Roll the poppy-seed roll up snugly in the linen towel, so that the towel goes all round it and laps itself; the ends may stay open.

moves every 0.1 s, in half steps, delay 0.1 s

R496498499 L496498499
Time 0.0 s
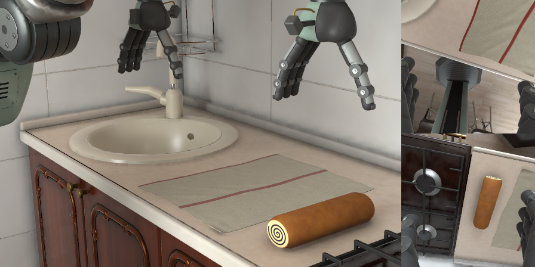C515 R549557507500600500424500565126t500425645i523574647m500574647r477574647e489470462 L473564606499600500575501434126t500576645i523426647m500426647r477426647e401475625

R496502501502500499500t500503500i500496500m500496500r500496500 L494500501500498500500t500496500i500504500m500504500r500504500
R496508501505500495500t500507500i500493500m500493500r500493500 L489504504500494500500t500493500i500507500m500507500r500507500
R495520503511500490500t500510500i500490500m500490500r500490500 L478508507500486500500t500490500i500510500m500510500r500510500
R492534506516500485500t500511500i500490500m500490500r500490500 L466514513500478500500t500489500i500511500m500511500r500511500
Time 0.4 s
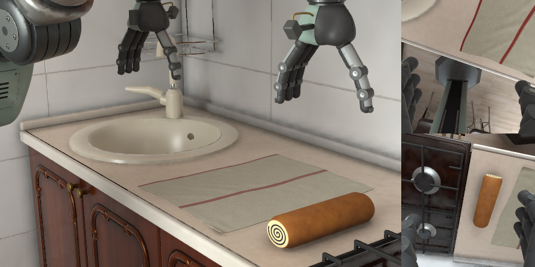C515 R549559507502600503424500565121t500429645i523568647m500568647r477568647e489471460 L472565607499600500577501437122t500571645i523431647m500431647r477431647e401475626

R491544510521500480500t500509499i500489499m500489499r500489499 L455518516500472500500t500490500i500511500m500511500r500511500
R491552512526500477500t500507500i500496500m500496500r500496500 L450522519500470500500t500492500i500511500m500511500r500511500
R490554514526500477500t500506500i500496500m500496500r500496500 L450524521500468500500t500494500i500511500m500511500r500511500e467506533
R490554514526498477500t500499500 L450524521500466500500t500494500i500511500m500511500r500511500e465496525
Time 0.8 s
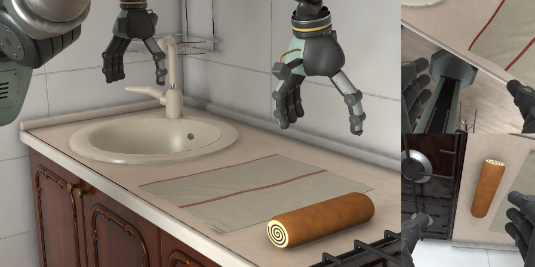C515 R549569509517596520424500565101t500439645i523558647m500558647r477558647e485483444 L462570610499600500589501455098t500560646i523445647m500445647r477445647e395478634

R491556512526498477500t500507502i500493501m500493501r500493501 L450524521500466500500t500494500i500511500m500511500r500511500e467502527
R491556512528500476500t500498500i500499500m500499500r500499500 L448524521500466500500t500492499i500511500m500511500r500511500
R489554512528500476500t500502499 L448524521500466500500t500491499i500511500m500511500r500511500
R488552516526500477500t500506500i500498500m500498500r500498500 L450524521500466500500t500491500i500512500m500512500r500512500
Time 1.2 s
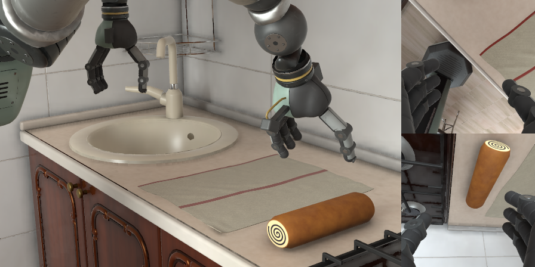C515 R548582513533586539424500565095t500441646i523554647m500554647r477554647e478492433 L452575615499600500598501480078t500553645i523457647m500457647r477457647e387479641

R483550529518500484500t500515500i500493500m500493500r500493500 L450524521500466502500t500490500i500511500m500511500r500511500
R474546549505500495500t500500499i500501500m500501500r500501500 L450524519500466502500t500490500i500505500m500505500r500505500
R465536570493500504500 L452524521500466500500t500490500i500505500m500505500r500505500
R459522585485500513500 L449524523500466500500t500490500
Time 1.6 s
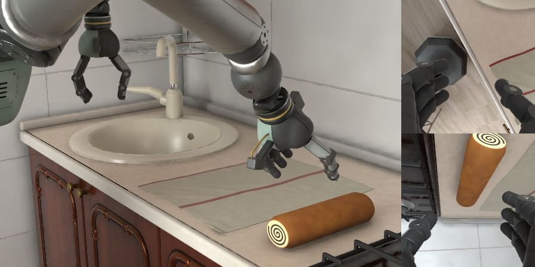C515 R544592522540579547424500565086t500448646i523552647m500552647r477552647e478499431 L441581619499600500600501506058t500543645i523468647m500468647r477468647e379483648

R456514592479500518500i500502499m500502499r500502499 L447524522500466500500t500490500
R456510588477500517500 L452522520500468500500t500494499i500504499m500504499r500504499e465512516
R465508570482500514500 L460518513500474500500t500499500i500500499m500500499r500500499
R478504540489500510500 L475510509500484500500t500498500
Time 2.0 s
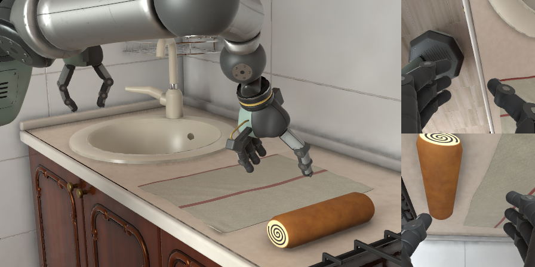C515 R535596541529589535423500564095t500442645i523555647m500555647r477555647e499515443 L431586624499600499595501531045t500534645i523471647m500471647r477471647e369487654

R487500522493500504500 L483504502500492500500t500498500i500499500m500499500r500499500
R488500518495500503500 L485502503500494500500
R487500520495500503500 L487504503500494500500t500498500
R487502522495500505500 L486506505500492500500
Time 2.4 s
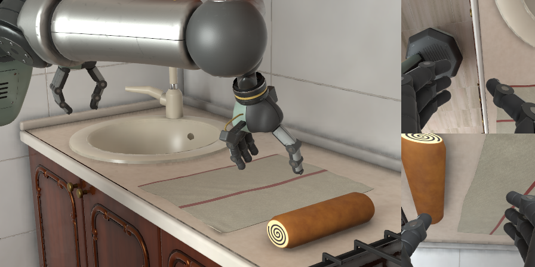C515 R532597546526592531424500565096t500442645i523556646m500556646r477556646e508527451 L427587625499600499593501538045t500533645i523470646m500470646r477470646e366489655

R489502522495500505500 L488506505500492500500
R489502522495500503500e521522540 L486504505500492500500
R487502520495500503500e520500536 L487504503500492500500
R487500520495500503500e520486536 L485504505500494500500
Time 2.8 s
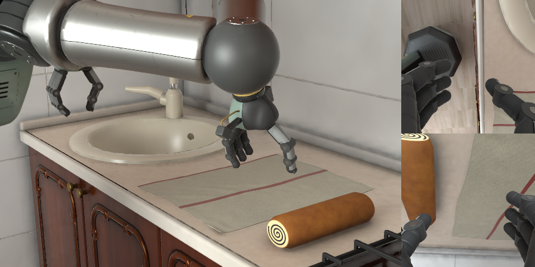C515 R530598551522594527424500565096t500442645i523556646m500556646r477556646e513534460 L425589626499600499590501543044t500532645i523470646m500470646r477470646e364490656

R486500525493500504500e524482545 L482506506500492500500
R485500529492500506500e526478555 L482506508500488500500
R484502533492500506500e524478555 L482508508500488500500
R484502531493500504500e522480555 L480508506500488500500
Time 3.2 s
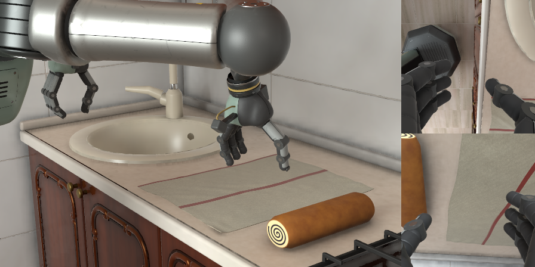C515 R527599557518596522424499565096t500442645i523556646m500556646r477556646e517530469 L422591627499600499587502550044t500532645i523470646m500470646r477470646e361491657

R483502529493500504500e518480556 L480506506500488500500e494504501
R475506543489500510500e520474579 L473512508500484500500e480512506
R465510570482500514500e525466619 L461518516500474500500
R461510585480500516500e516462641 L452522521500470500500
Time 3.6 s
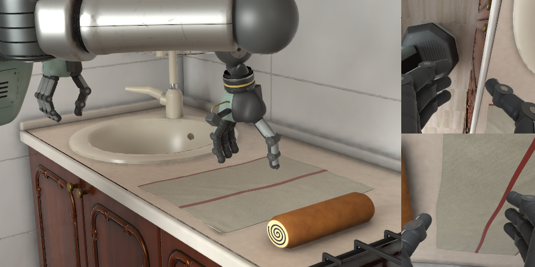C515 R523601566512598515424499565096t500442645i523556646m500556646r477556646e522525482 L417593629499600499580502560044t500532645i523470646m500470646r477470646e357492659

R459510585480500516500e505462637 L454522520500470500500
R468506564485500511500e496472604 L464516514500476500500
R481504539492500508500e492478570 L476508505500486500500
R490502518495500505500e495490540 L486504499500492500500
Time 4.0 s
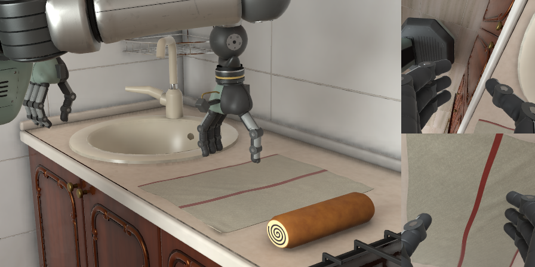C515 R515603583501600501424500565096t500442645i523556646m500556646r477556646e523517509 L409597633499600499567502575044t500532645i523470646m500470646r477470646e348496661

Re498498516
R498500500
hold
hold
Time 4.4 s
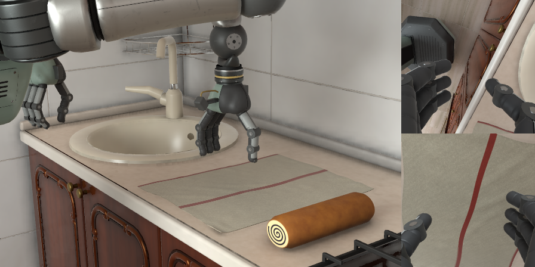C515 R514604584500600500424500565096t500442645i523556646m500556646r477556646e523516514 L408598633499600499565502576044t500532645i523470646m500470646r477470646e346497661

hold
hold
R497496497 L497498497
R497496497
hold
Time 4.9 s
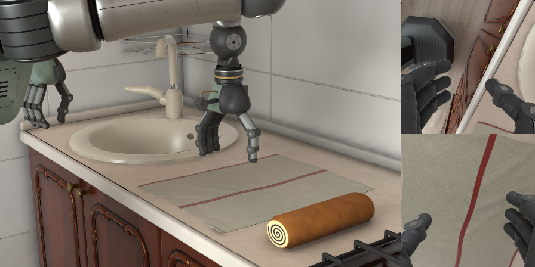C515 R514603584500600500424500564096t500442645i523556646m500556646r477556646e523516514 L408598633499600499565502576044t500532645i523470646m500470646r477470646e346497661

hold
B501499499
B505494490
B512485474
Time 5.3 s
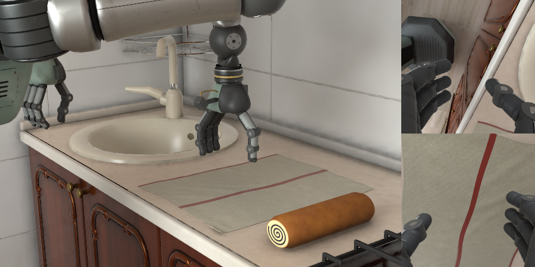C515 R515603583500600500424500565096t500442645i523556646m500556646r477556646e523516514 L408598633499600499565502576044t500532645i523470646m500470646r477470646e347497661

B519475457
B525467444
B528464438
R503500494 B527465440
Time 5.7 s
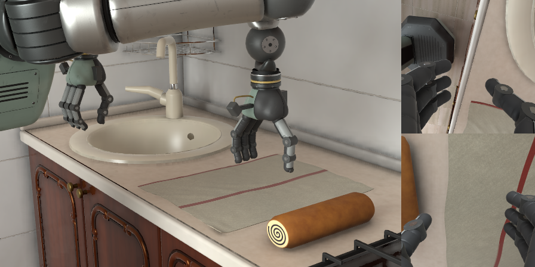C515 R536603563500600499434500575096t500442645i523556646m500556646r477556646e533516496 L438598627499600499575502566044t500532645i523470646m500470646r477470646e376497663

B524469447
B518477460
B509488479
L490498504
